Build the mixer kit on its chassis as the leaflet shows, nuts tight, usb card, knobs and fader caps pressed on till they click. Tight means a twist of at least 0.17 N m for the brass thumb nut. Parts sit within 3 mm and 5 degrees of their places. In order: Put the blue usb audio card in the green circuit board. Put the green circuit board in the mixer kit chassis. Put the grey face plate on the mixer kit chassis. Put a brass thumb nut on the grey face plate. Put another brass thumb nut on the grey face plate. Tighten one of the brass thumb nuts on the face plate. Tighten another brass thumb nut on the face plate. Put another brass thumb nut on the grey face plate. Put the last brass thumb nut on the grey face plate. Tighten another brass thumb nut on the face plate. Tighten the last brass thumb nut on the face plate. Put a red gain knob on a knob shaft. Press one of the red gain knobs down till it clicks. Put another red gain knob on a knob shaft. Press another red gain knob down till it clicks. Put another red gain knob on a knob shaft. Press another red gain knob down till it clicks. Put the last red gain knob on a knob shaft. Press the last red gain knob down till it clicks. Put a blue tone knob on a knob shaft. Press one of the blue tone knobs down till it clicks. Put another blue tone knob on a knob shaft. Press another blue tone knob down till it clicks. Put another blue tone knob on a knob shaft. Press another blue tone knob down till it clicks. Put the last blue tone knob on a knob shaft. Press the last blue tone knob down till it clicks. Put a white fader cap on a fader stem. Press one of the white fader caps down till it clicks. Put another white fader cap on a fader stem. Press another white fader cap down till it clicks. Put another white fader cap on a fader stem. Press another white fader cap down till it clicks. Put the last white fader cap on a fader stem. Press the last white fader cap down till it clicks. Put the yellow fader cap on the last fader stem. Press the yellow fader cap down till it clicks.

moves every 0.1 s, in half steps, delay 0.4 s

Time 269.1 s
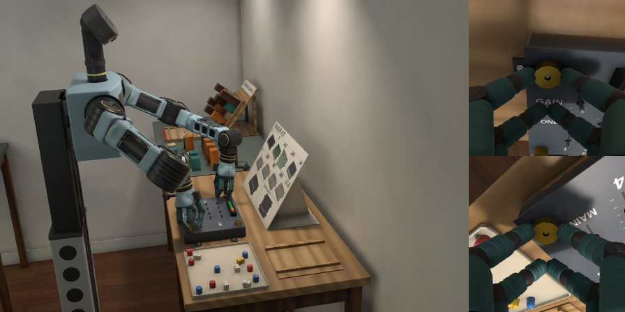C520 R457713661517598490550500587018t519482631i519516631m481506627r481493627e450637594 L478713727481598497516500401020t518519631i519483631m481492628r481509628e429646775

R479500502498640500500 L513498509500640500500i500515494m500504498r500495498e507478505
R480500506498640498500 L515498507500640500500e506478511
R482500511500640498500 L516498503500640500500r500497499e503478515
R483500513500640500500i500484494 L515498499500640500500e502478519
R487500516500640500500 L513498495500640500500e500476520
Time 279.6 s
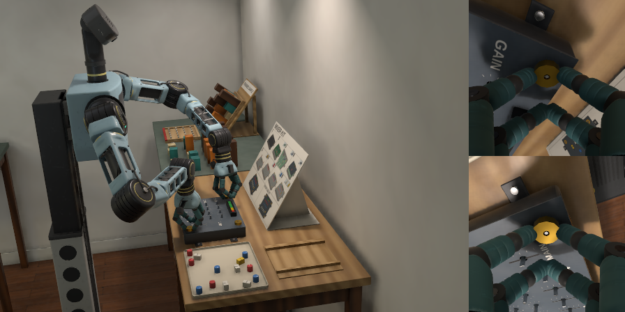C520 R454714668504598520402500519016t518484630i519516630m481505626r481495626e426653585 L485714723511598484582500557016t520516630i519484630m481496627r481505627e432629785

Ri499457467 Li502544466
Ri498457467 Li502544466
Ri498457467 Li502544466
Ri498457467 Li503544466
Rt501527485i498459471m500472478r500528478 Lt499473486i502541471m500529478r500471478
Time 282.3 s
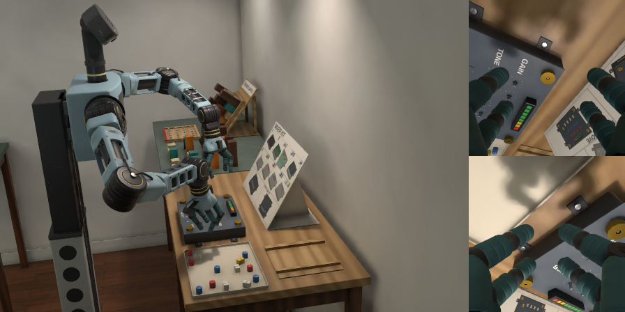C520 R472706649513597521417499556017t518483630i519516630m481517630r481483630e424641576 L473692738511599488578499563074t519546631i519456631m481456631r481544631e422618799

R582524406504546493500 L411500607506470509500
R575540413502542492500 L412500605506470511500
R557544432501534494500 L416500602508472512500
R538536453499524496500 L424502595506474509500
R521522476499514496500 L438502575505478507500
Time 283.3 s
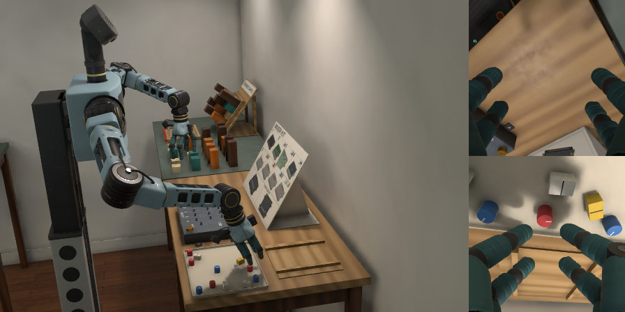C520 R505715614532594513463499593024t518480631i519520631m481520631r481480631e423638574 L437689782502600499544500590080t519548631i519452631m481453631r481547631e372614817

hold
R500502502
R504508503
R505516503500502500500
R505522503
R502522502
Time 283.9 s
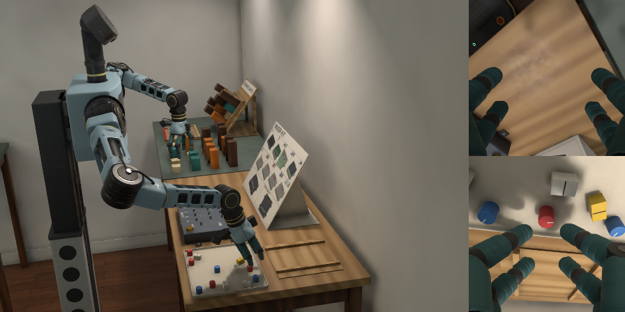C520 R505715614532594512464500593024t518480631i519520631m481520631r481480631e423638574 L435689785500600500542500591080t519548631i519452631m481453631r481547631e368613817

R500520500
R498514500
Rt500505500i500495500m500495500r500505500
hold
R498500500t500505500i500495500m500495500r500505500
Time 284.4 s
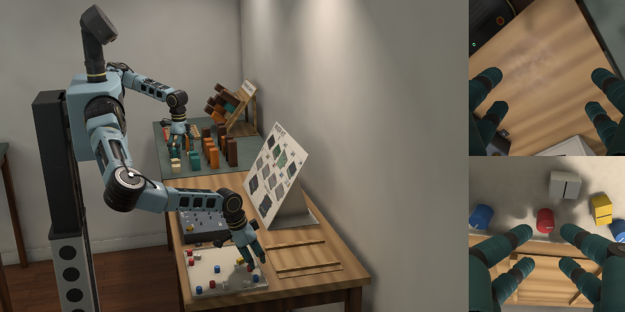C520 R506719614532594512464500593024t518480631i519520631m481520631r481480631e424641576 L435689785500600500542500591080t519548631i519452631m481453631r481547631e368613817

Rt500505500i500495500m500495500r500505500
R498500500t500502499i500495498m500496499r500504499
Rt500505498i500490496m500492497r500508497
Rt500508496i500485493m500488494r500512494
Rt500509496i500486494r500510495
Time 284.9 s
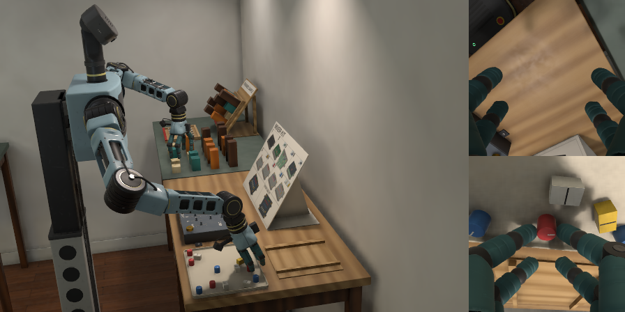C520 R507721614532594512464500593016t518484631i519516631m481516631r481484631e424643577 L435689785500600500542500591080t519548631i519452631m481453631r481547631e368613817

Rt500510496i500485494m500492496r500508496
Rr500506498
Rr500507498
Rt500510497i500484494
R498496500r500507497
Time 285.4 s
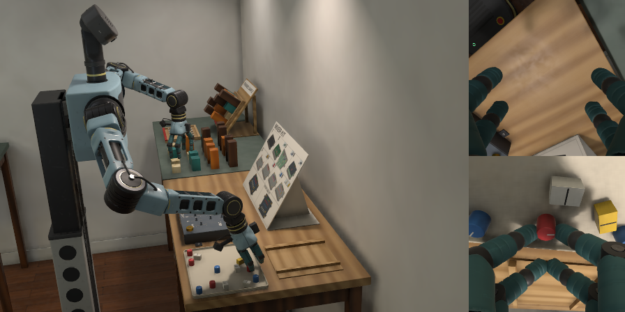C520 R507721614532594512464500593012t518485630i519514631m481506628r481493628e424643577 L435689785500600500542500591080t519548631i519452631m481453631r481547631e368613817

R498484502500496500500i500484493m500493497
R495468507500490500500t500510496
R491442523500474500500
R486424540500454500500
R477428563500428500500
R472446580500408500500
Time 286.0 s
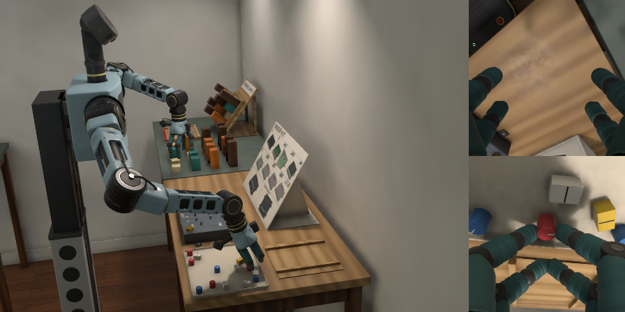C520 R506720615532594513463500593012t518486631i519514631m481506628r481494628e424642576 L435689785500600500542500591080t519548631i519452631m481453631r481547631e368613817

R465470591500394500500
R465486595502386500500
R463494594502384502500
R461496592502386500500
R462498588502386500500
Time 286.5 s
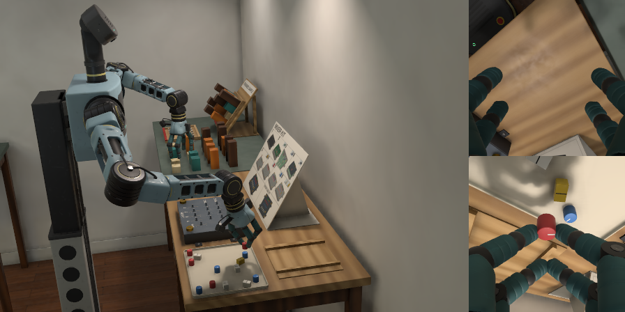C520 R502706627523594525424501565012t518486630i519514631m481506628r481494628e425636574 L435689785500600500542500591080t519548631i519452631m481453631r481547631e368613817

R460498586500386500500
R463498584500386500500
R463498582500386500500
R463498580500386500500
R466498579500386500500
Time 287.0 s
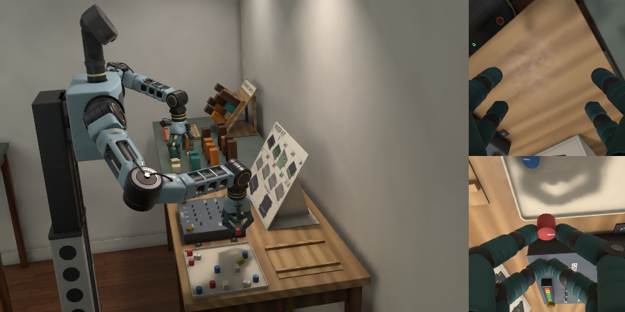C520 R493705648493594533402500480012t518486630i519514631m481506628r481494628e434644583 L435689785500600500542500591080t519548631i519452631m481453631r481547631e368613817

R468498577500386500500
R469498575502388500500
R471498576500388500500
R473498574500388500500
R477498575500386498500e539474600
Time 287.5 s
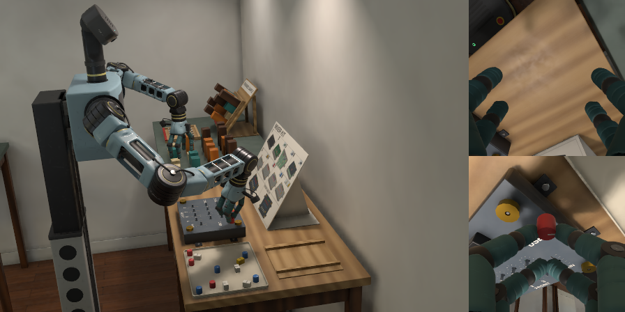C520 R484705667469594515456500410012t518486630i519514631m481506628r481494628e447649601 L435689785500600500542500591080t519548631i519452631m481453631r481547631e368613817

R479498575502386498500e533470598
R481498576502388498500
R480498578502388500500
R482498578500388500500
R484498578500388500500
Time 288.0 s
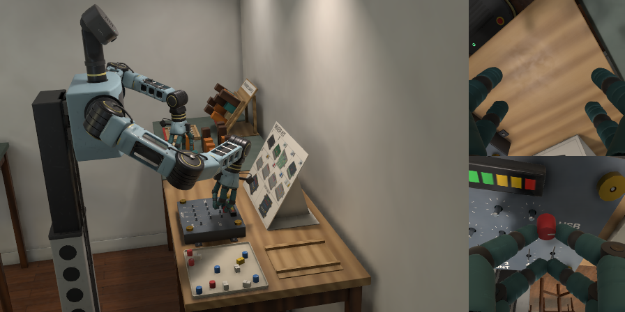C520 R478705684469594485544500410012t518486630i519514631m481506628r481494628e458648623 L435689785500600500542500591080t519548631i519452631m481453631r481547631e368613817

R485498575502398498500
R489498567502410498500
R490498549502432498500
R494498531502456500500
R497498516502478500500
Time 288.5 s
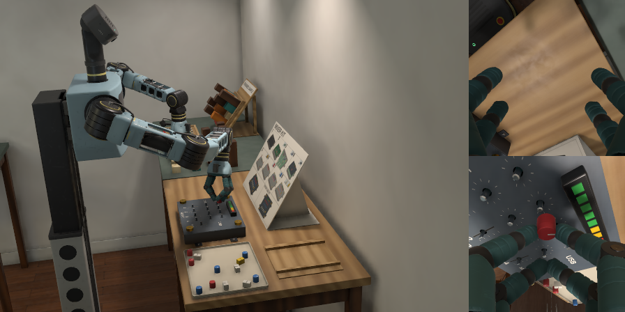C520 R475705702492594466597500478012t518486630i519514631m481506628r481494628e461641645 L435689785500600500542500591080t519548631i519452631m481453631r481547631e368613817

hold
hold
hold
hold
hold
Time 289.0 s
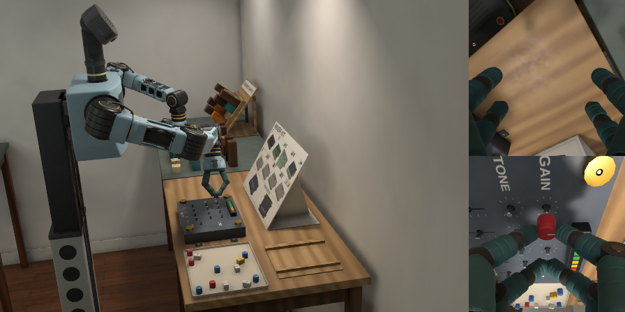C520 R474705711506594466598500519012t518486630i519514631m481506628r481494628e459638655 L435689785500600500542500591080t519548631i519452631m481453631r481547631e368613817

R497498495
R497498493
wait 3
R498500498
R499504496500498498500
R499508496502498498500
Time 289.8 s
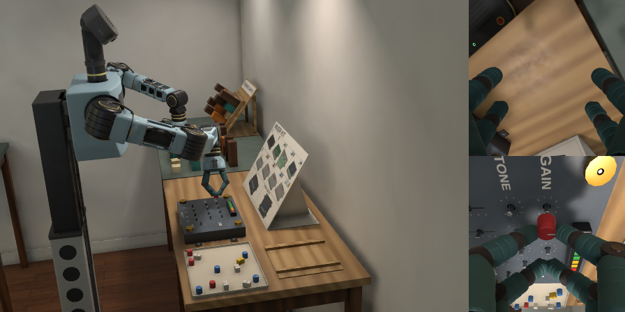C520 R474705711506594467598500519012t518486630i519514631m481506628r481494628e459638655 L435689785500600500542500591080t519548631i519452631m481453631r481547631e368613817

R499512496504496499500
R499512496
R499510494504498499500
R499508494504498499500
R499510496
R498512498
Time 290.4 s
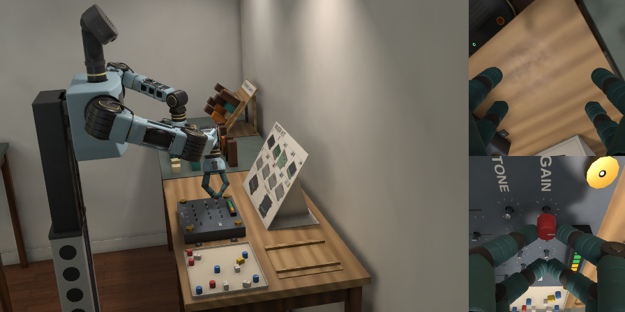C520 R474707711507594468598499521012t518486630i519514631m481506628r481494628e459639654 L435689785500600500542500591080t519548631i519452631m481453631r481547631e368613817

R498512498
R498512498
R498510498
hold
hold
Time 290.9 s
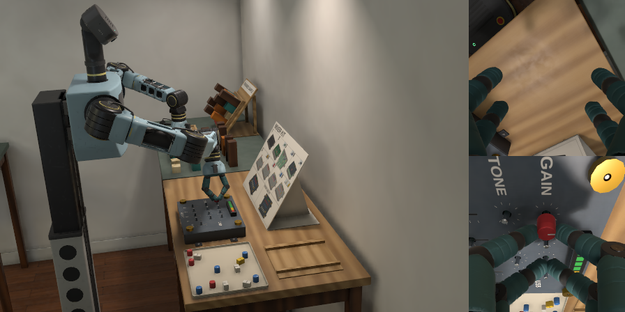C520 R474710710508595470598499522012t518486630i519514631m481506628r481494628e459640653 L435689785500600500542500591080t519548631i519452631m481453631r481547631e368613817

hold
Rt500508497i500486494m500494497r500506497
Rt500503499i500494498m500497499r500502499
R498500498t500499500i500501500m500501500r500499500
Rt500497500i500503500m500503500r500497500
Rt500496500i500504500m500505500r500496500
hold
Rt500499500m500505501r500494501
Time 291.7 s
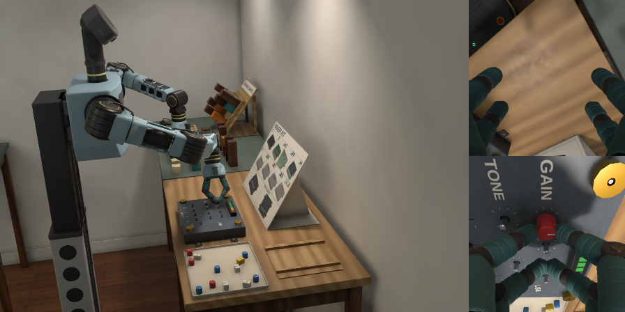C520 R474711710508595470598498522013t518485631i519514631m481506628r481494628e459640653 L435689785500600500542500591080t519548631i519452631m481453631r481547631e368613817

Rt500499500i500502500m500506502r500493502
Rm500507502r500493502
Rm500506502r500494502
R498496498
R498490500
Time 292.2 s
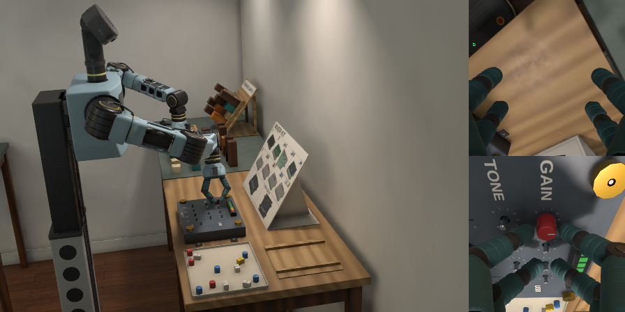C520 R474711710508595470598498522021t518481631i519518631m481512628r481488629e459641653 L435689785500600500542500591080t519548631i519452631m481453631r481547631e368613817

R498480500
R498476500r500499500
R498478500t500503500i500496500m500498500r500503500
R496484497t500504500i500495500m500496500r500505500e498502500
R493490496t500504500i500495500
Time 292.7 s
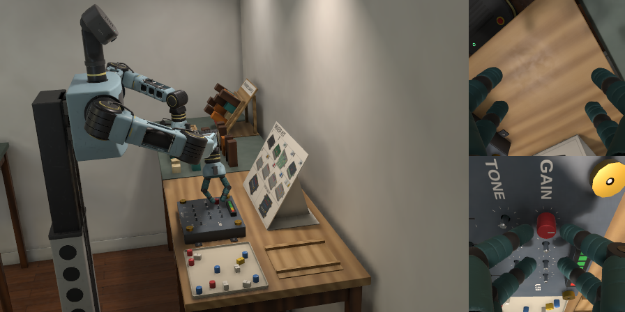C520 R474710710508595470598499522023t518481631i519520631m481519631r481481631e459640653 L435689785500600500542500591080t519548631i519452631m481453631r481547631e368613817

R491494496t500504500i500495500m500496500r500505500
R491498496t500504500i500495500m500496500r500505500
R493500496t500504500i500495500m500496500r500505500
R493500496t500504500i500495500m500496500r500505500
R495502497t500504500i500495500m500496500r500505500
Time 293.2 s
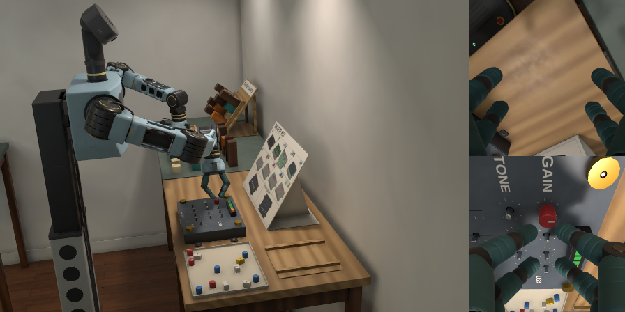C520 R474707710508595470598498522014t518485631i519515631m481515631r481485631e460640652 L435689785500600500542500591080t519548631i519452631m481453631r481547631e369613817

R496506497t500504500i500495500m500496500r500505500
R498510498t500504500i500495500m500496500r500504500
R498512498t500504500m500496500r500503500
R499512496t500504500m500496500
R497514495t500503499i500495498m500496499r500505498
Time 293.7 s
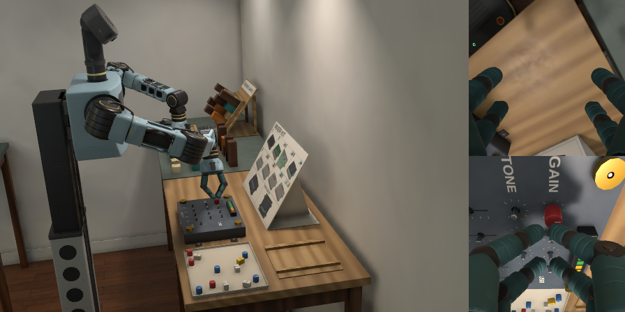C520 R473707710508595470598498522001t518491631i519508631m481510631r481492631e459640652 L435689785500600500542500591080t519548631i519452631m481453631r481547631e369613817

R497514493t500504498i500493498m500495498r500507497
Ri500493498m500495498
hold
Ri500494498
Ri500495498
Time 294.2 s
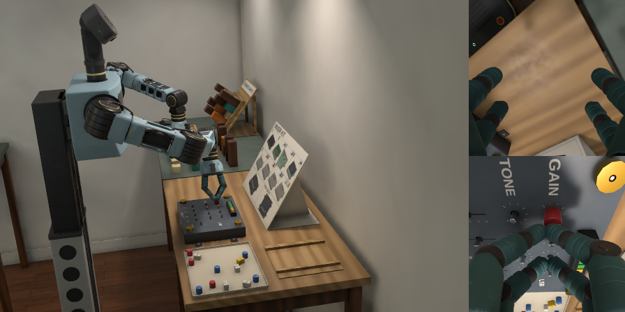C520 R473708710509595471598498522000t518493632i519505631m481507631r481494631e459640652 L435689785500600500542500591080t519548631i519452631m481453631r481547631e369613817

hold
R497504495t500503499
R497494495
R497488485498506502500
R498482469498516500500
R496486438498534500500i500495498
R497492405498552500500t500502499m500496498r500505498
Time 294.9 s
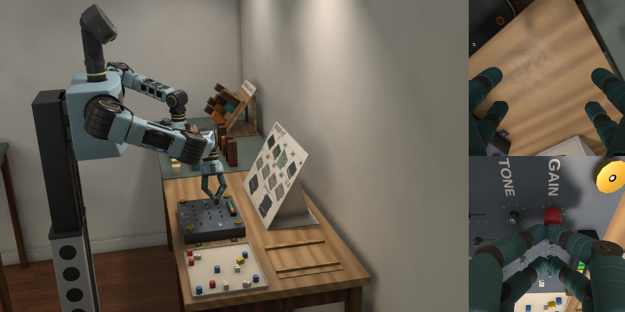C520 R473708710509595471598498522000t518493631i519506630m481507631r481495631e459641652 L435690785500600500542500591080t519548631i519452631m481453631r481547631e369613817

R496498377500568502500t500499499i500499499m500499498r500502498
R497498363498576502500t500492500i500508500m500507500r500493500
R494500356498580502500t500487500i500515500m500513500r500485500
R494500356498582502500t500487500i500515500m500512500r500485500e472508366
R496500356497584504500t500492500i500510500
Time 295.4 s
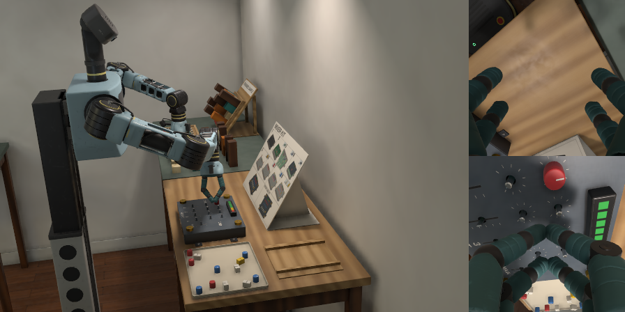C520 R472706698501595469600498498000t518493631i519506631m481507631r481495631e461641642 L435689785500600500542500591080t519548631i519452631m481453631r481547631e368613817

R496500356497582504500t500497500
R498500359497582504500
R498500359498582502500t500501500
R500500359500582502500
R501500362500582502500i500499500r500501500
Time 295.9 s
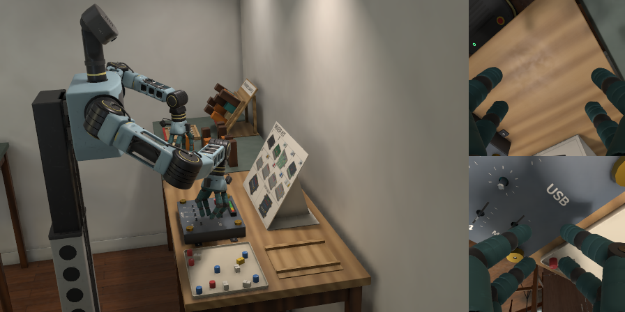C520 R471706666481595474579499439026t518479631i519520631m481520631r481480631e458642612 L435689785500600500542500591080t519548631i519452631m481453631r481547631e368613817

R501498364500580502500
R503498364500580502500
R503502364500580502500
R505508364500580502500
R506524369500576500500
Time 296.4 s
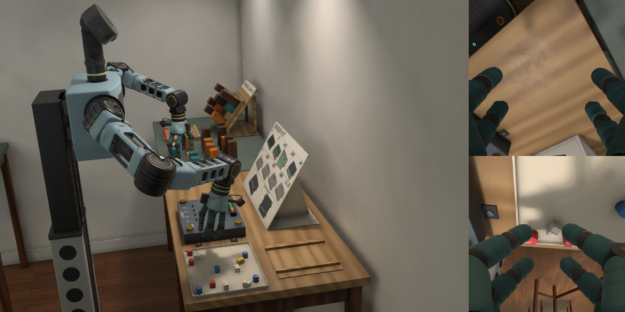C520 R471706635468594492526500403026t518479631i519521631m481521631r481479631e443635585 L435689785500600500542500591080t519548631i519452631m481453631r481547631e368613817

R506540377500572500500
R505544403498556500500
R503538435498538500500
R501524465498520500500
hold
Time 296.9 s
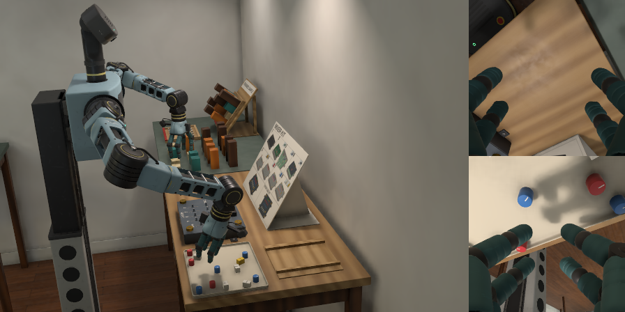C520 R472709605468594513464501407025t518479631i519520631m481521631r481480631e428623571 L435689785500600500542500591080t519548631i519452631m481453631r481547631e368613817

hold
hold
hold
R498498500
hold
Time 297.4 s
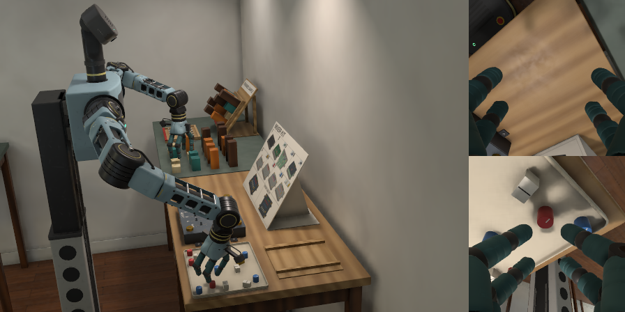C520 R473715593471594520443500418025t518479631i519520631m481521631r481480631e425623570 L435689785500600500542500591080t519548631i519452631m481453631r481547631e369613817

R498498502
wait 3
R495504503
R493510505500498500500
R493516505500496500500
R493520505
R495522503
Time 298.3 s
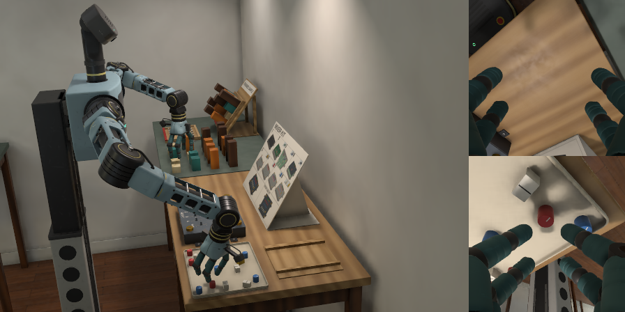C520 R473715593472594519443500418025t518479631i519520631m481521631r481480631e425622570 L435689785500600500542500591080t519548631i519452631m481453631r481547631e369613817

R498520502
R498514500
R498508500t500505500i500496500m500496500r500504500
hold
Rt500505500i500496500m500496500r500504500
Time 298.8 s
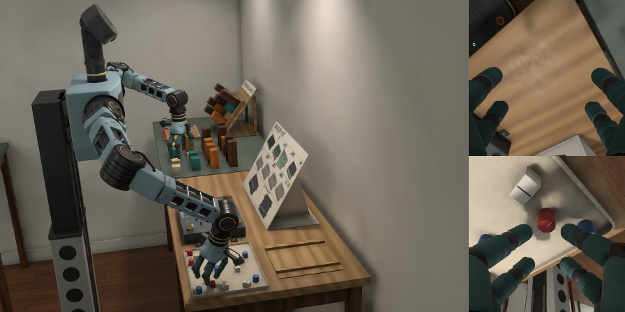C520 R472719594471594519445500417025t518479631i519520631m481521631r481480631e426624571 L435689785500600500542500591080t519548631i519452631m481453631r481547631e369613817

R498500502t500505500i500496500m500496500r500504500
Ri500496500m500496500r500504500
Rt501500500i500501500m500496500r500504500
Rt500503499i500495499m500497499r500503499
Rt500507497i500489496m500492497r500508497
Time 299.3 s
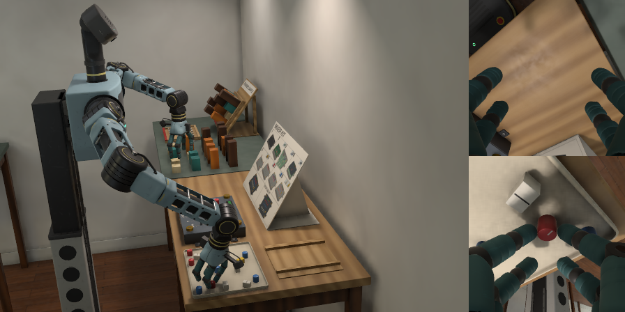C520 R472721594471594519445500417017t518484631i519517631m481517631r481483631e427625571 L435689785500600500542500591080t519548631i519452631m481453631r481547631e369613817

Rt500511495i500483493m500487494r500513494
Ri500483493
Rt500511496i500483493m500492496r500509496
Rr500507497
hold
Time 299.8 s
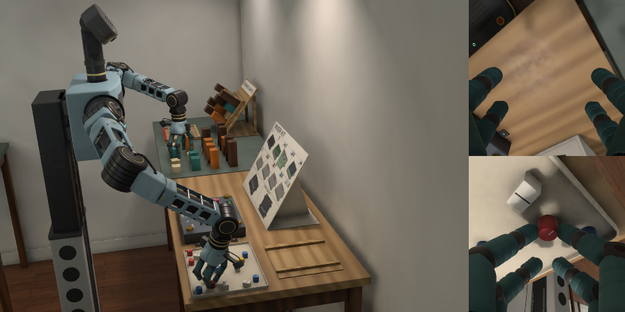C520 R472721594471594519445500417014t518486631i519516631m481512630r481489630e427625571 L435689785500600500542500591080t519548631i519452631m481453631r481547631e369613817

hold
R498496500
R498484502500498498500
R498468510500496498500
R498442532500488500500
R496424558500478500500
R496428589500466500500
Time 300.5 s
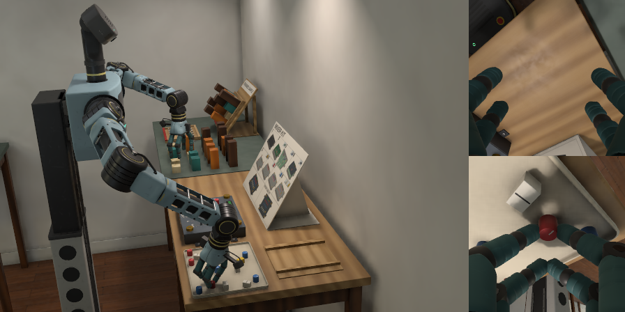C520 R472721594471594519445500417012t518487631i519515631m481506628r481494628e427625571 L435689785500600500542500591080t519548631i519452631m481453631r481547631e369613817

R496446613500456502500
R498470630502450502500
R499488636502448502500
R497496636502448500500e570554557
R497498636500450500500
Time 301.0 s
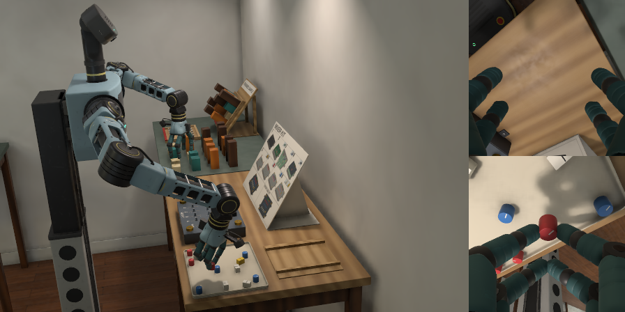C520 R472709604470594515455500410012t518487631i519515631m481506628r481494628e425621570 L435689785500600500542500591080t519548631i519452631m481453631r481547631e369613817

R497498636500450500500
R497498636502450500500
R499498636502448498500
R500500635502448498500
R500498635500448498500
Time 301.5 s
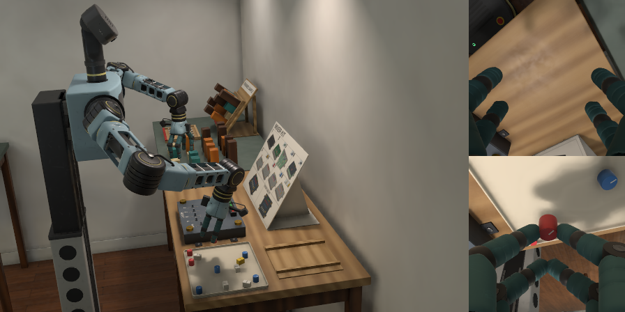C520 R472705634466594502494500400012t518487631i519515631m481506628r481494628e439632580 L435689785500600500542500591080t519548631i519452631m481453631r481547631e369613817

R500498635500450498500
R499498636502450498500
R501498635502450498500
R501498627502452498500
R501498615502456498500
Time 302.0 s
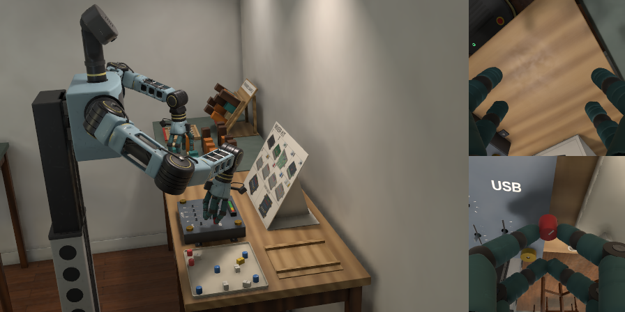C520 R472705665467594488535500406012t518487631i519515631m481506628r481494628e454642604 L435689785500600500542500591080t519548631i519452631m481453631r481547631e368613817

R501500588502466498500
R499500557502478498500
R499500526502488498500i501482493
hold
hold
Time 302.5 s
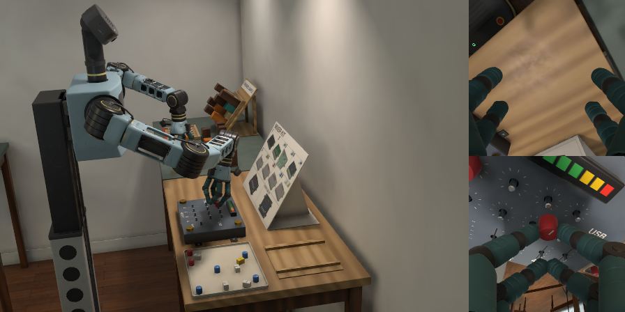C520 R473705695474594476568500427012t518487631i519515631m481506628r481494628e461643636 L435689785500600500542500591080t519548631i519452631m481453631r481547631e368613817

hold
hold
hold
hold
hold
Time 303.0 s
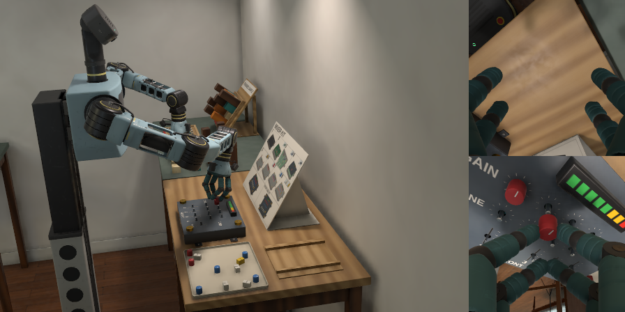C520 R473705703477594474575501434012t518487631i519515631m481506628r481494628e461642645 L435689785500600500542500591080t519548631i519452631m481453631r481547631e368613817

R499500496
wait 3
R498502498
R499506496500498498500
R497510495
R496512497502496498500t500510496i501482492
R496510497
